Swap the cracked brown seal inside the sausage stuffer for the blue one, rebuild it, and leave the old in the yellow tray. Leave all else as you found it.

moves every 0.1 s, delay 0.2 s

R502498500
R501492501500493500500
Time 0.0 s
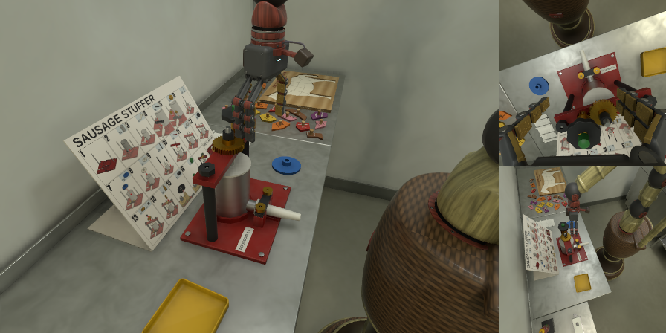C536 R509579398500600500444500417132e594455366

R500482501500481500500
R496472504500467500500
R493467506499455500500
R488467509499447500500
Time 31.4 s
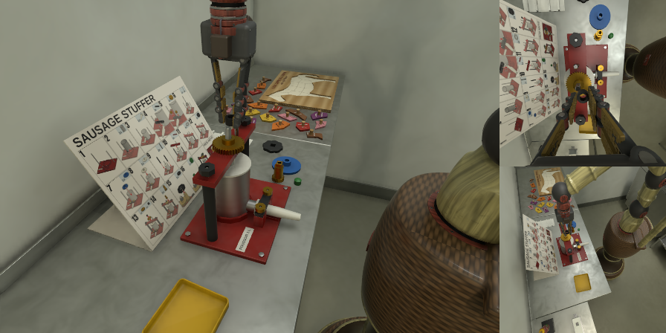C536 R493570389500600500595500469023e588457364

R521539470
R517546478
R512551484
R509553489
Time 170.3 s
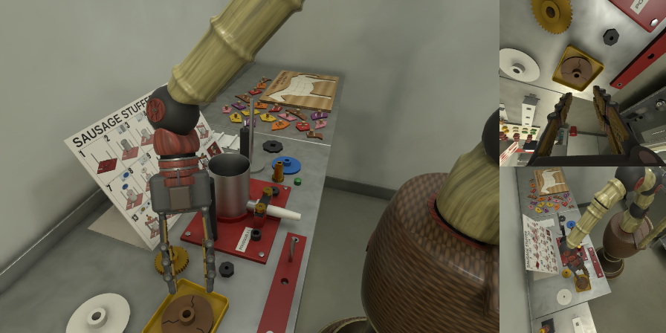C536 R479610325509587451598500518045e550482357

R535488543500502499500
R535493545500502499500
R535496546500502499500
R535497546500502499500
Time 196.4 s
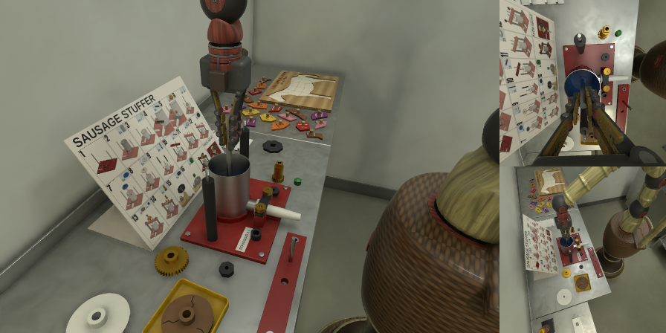C536 R489586395500600500595500469012e577464369

hold
hold
hold
hold
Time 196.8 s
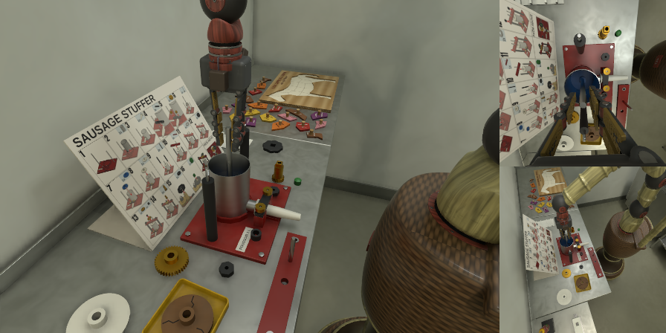C536 R489585395500600500595500469038e577464369

hold
R502496501
R502487501
R501476500
R501464499
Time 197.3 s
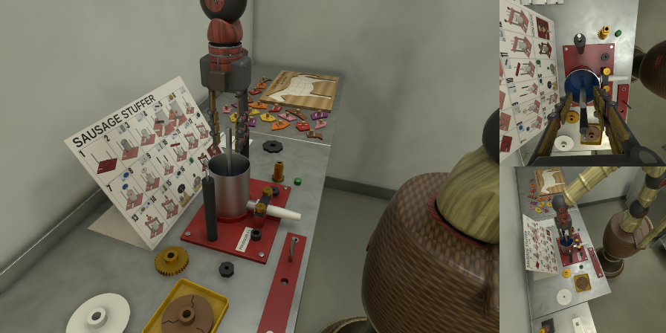C536 R490585395500600500595500469045e578464369

R499461496
R492468487
R484482476
R476498465
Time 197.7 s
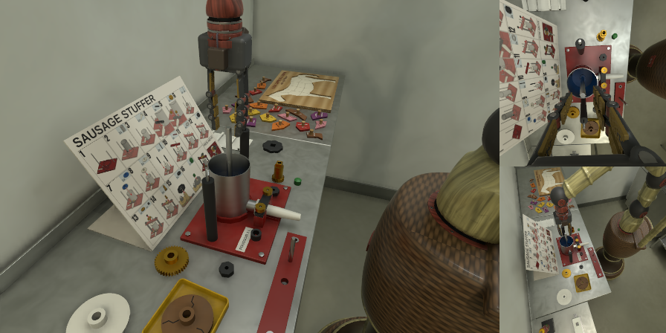C536 R489573394500600500595500469045e582461368

R471509459
R471515456
R471517457
R473520458
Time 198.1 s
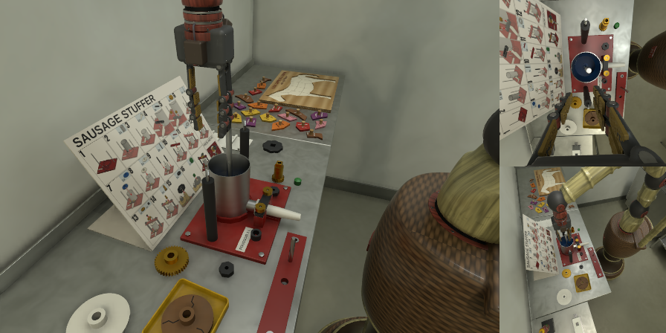C536 R478572379501600500595499469045e573464363

R473522458
R472523458
R472524459
R473525460
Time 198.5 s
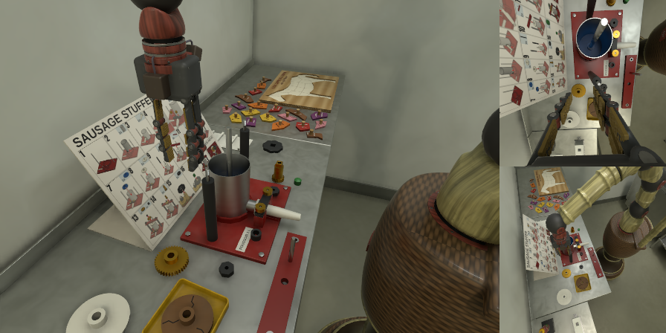C536 R466580362501600500595499469045e561470358

R473525460
R473526460
R473527461
R474529461
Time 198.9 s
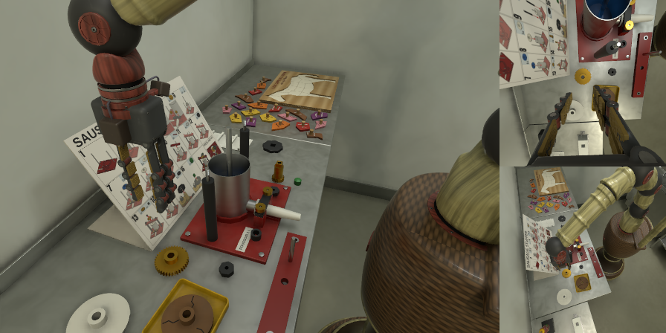C536 R456590347501600500595499469045e552477353

R475530462
R476532464
R477534466
R480538470
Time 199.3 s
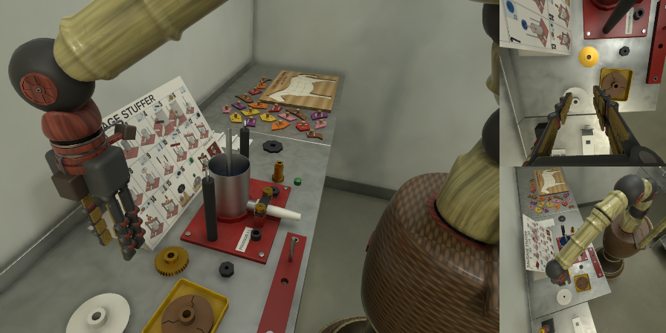C536 R444603329501600500595499469045e537492343

R484540476
R491535486
R497525495
R501512501
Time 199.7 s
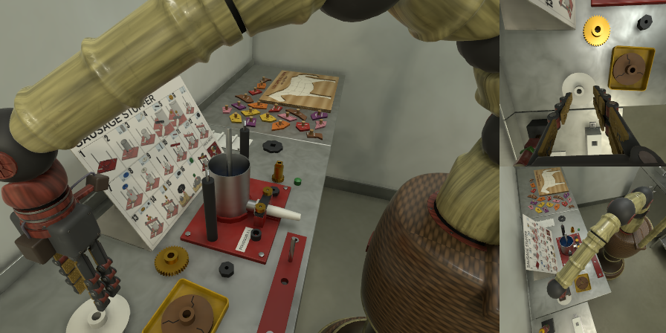C536 R435619318501600500595499469045e528506337

hold
R502498501500500501500
hold
R501499500
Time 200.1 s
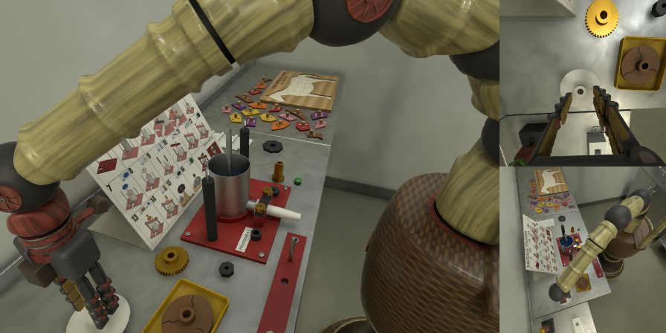C536 R435624317500600500595500469045e528507337

R500498501
R499497502
R498503503
R498515503
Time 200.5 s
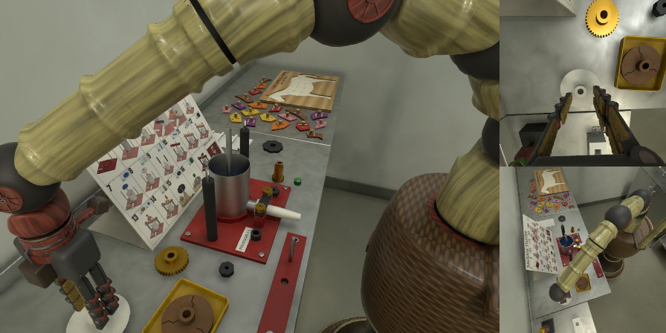C536 R435624317500600500595500469045e527507337

R500522502
R501520501
R501512500
hold
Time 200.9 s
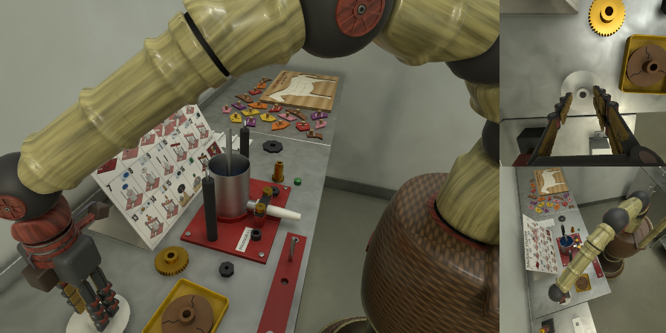C536 R434631318501600500595500469045e525512337

hold
hold
hold
R502498500500500500472
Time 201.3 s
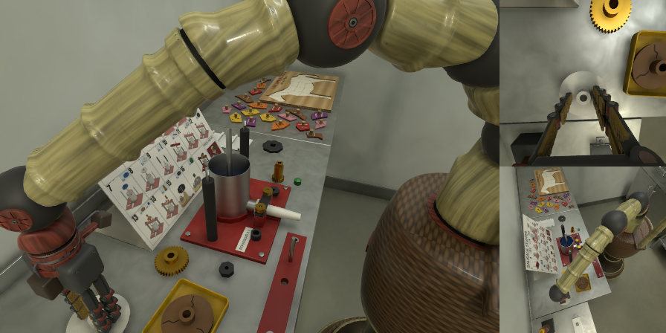C536 R433633318500600500595500469045e525513337

hold
hold
hold
hold
R501498501
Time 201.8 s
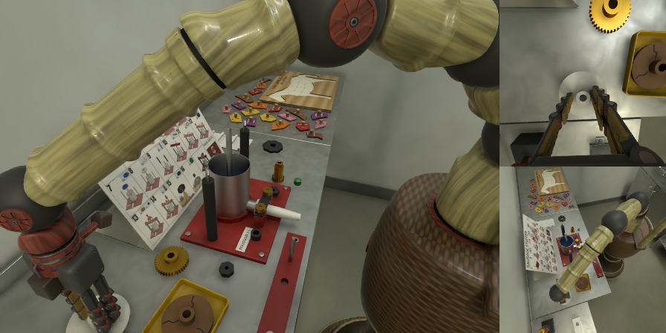C536 R434633318500600500595500469038e525513337

hold
hold
hold
hold
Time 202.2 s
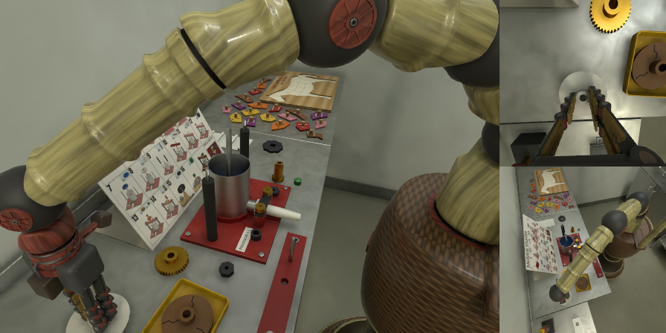C536 R433633318500600500595500469027e525513337

R502495500
R502484500
R502469501
R503453502
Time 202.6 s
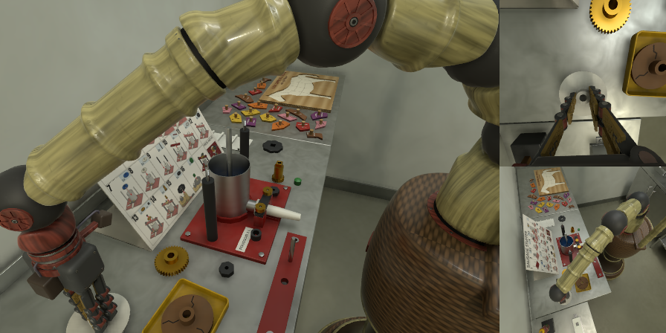C536 R434633318500600500595500469027e525513337

R505444505
R506439508
R509439512
R512442516
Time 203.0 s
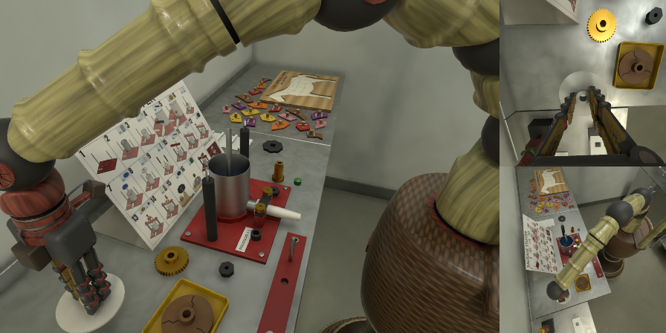C536 R435612320499600500595500469027e531500339

R516444520
R520447526
R523450530
R525455534
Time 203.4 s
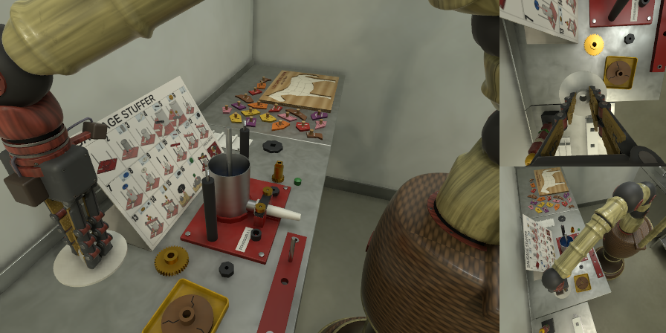C536 R440590328499600500595500469027e540487344

R527460537
R530465541
R532469543
R534474545
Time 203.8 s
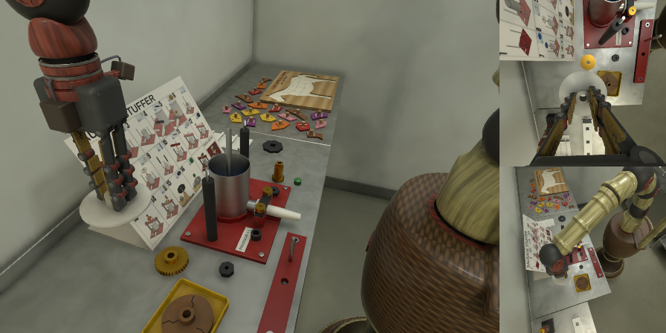C536 R451574342499600500595500469027e553475351

R535478546
R535481547
R535483548
R535485548
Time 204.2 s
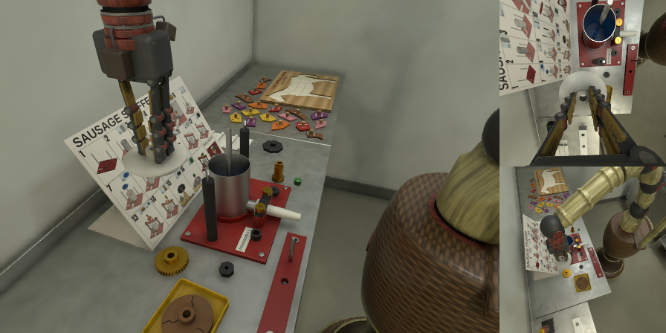C536 R462566358499600500595500469027e563468357

R536487548
R536490549
R536494548
R533503545
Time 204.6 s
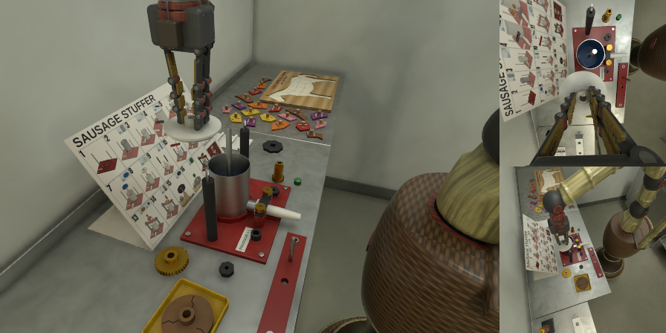C536 R478561380499600500595500469027e578461364

R529512539
R519520525
R509521512
R503513503
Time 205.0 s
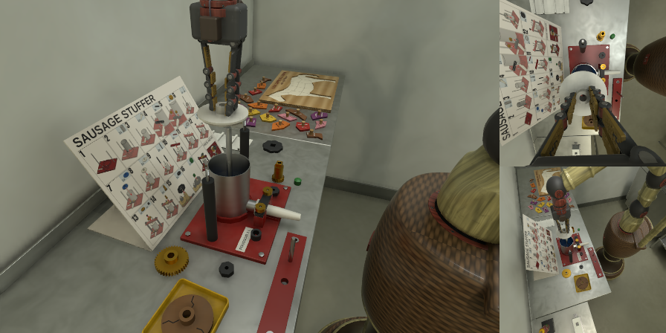C536 R489565395500600499595500469027e584459367

R502504500
hold
hold
hold
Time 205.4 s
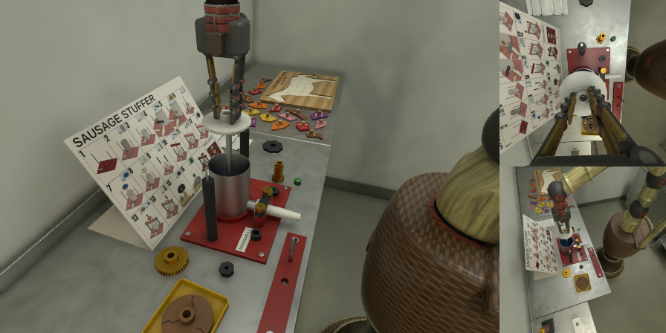C536 R489569396500600500595500469027e583460368

hold
hold
hold
hold
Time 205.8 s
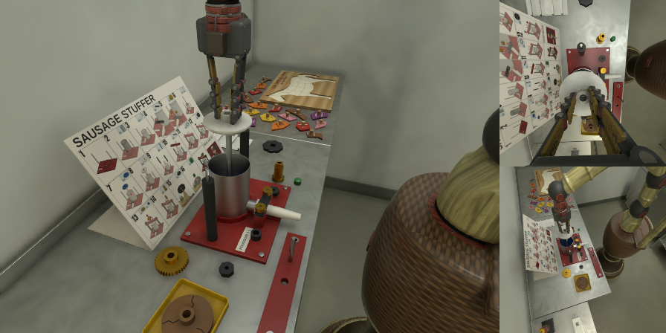C536 R489569396500600500595500469027e583460368

R502499501
R502500501
R501502500
R501503500
R502504500
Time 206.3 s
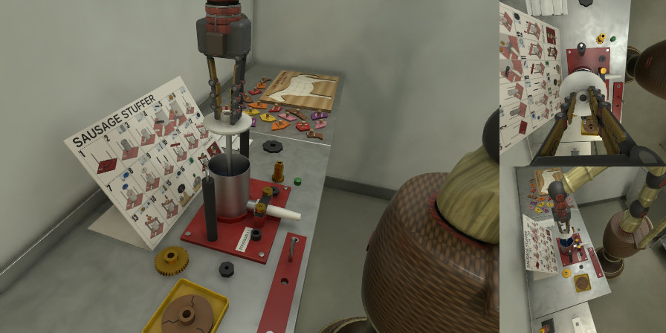C536 R489570396500600500595500469027e582460368

R502505500
R502498500
hold
hold
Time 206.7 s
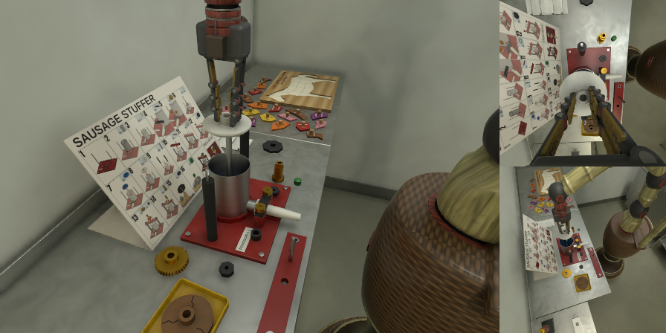C536 R489570396500600500595500469027e582460368

hold
hold
hold
R502497500
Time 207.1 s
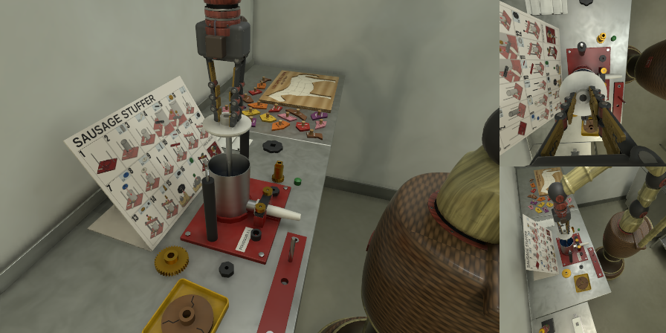C536 R489570396500600500595500469027e582460368

R502495501
hold
hold
hold
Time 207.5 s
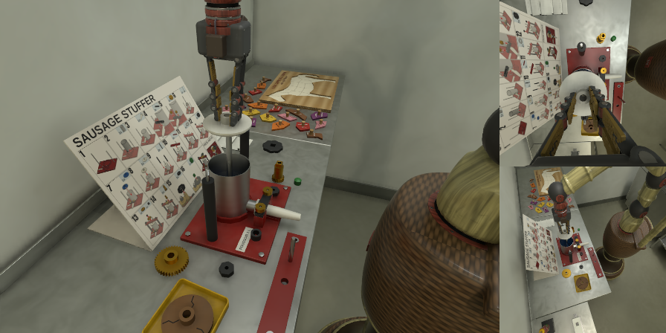C536 R489570396500600500595500469027e582460368

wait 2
R502498501
R502500501
R502503501
R502505501
R502505501
R502498500
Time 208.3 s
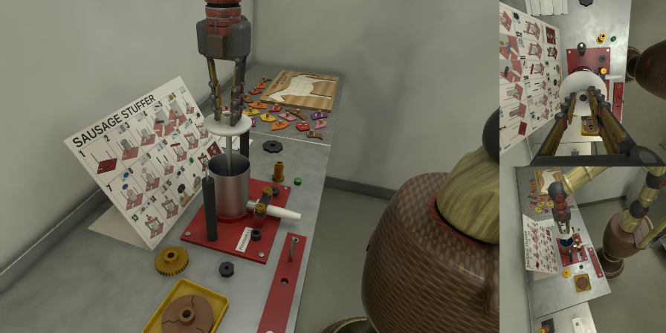C536 R489570396500600500595500469027e582460368

hold
hold
hold
hold
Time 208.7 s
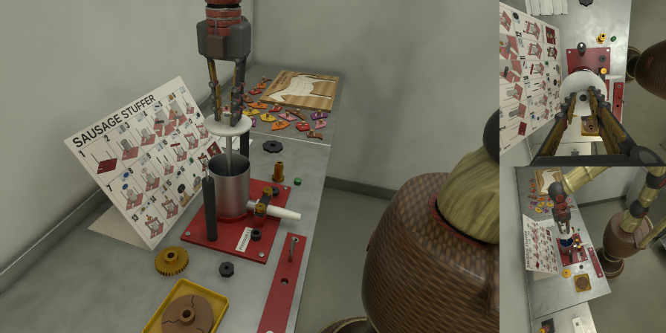C536 R489570396500600500595500469027e582461368

hold
R502497501
R501496501
R501495501
